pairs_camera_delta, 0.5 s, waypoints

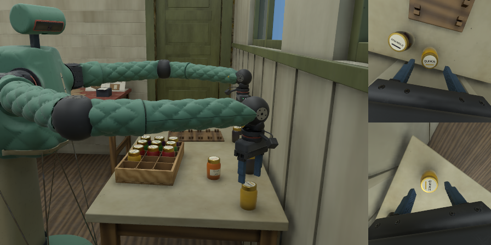R 206 167 993, -1 97 25, -74 16 -65, 70. L 308 -36 1714, -2 97 26, 0 -26 97, 70. Base. Camera 526, 0 -97 -26

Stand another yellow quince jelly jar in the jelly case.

R: position x=+1 y=+31 z=+7 rotation rx=+0.6 ry=-0.2 rz=-0.6 | L: position x=+0 y=+0 z=+0 | base forward=+0 left=+0 turn_left=+0.0
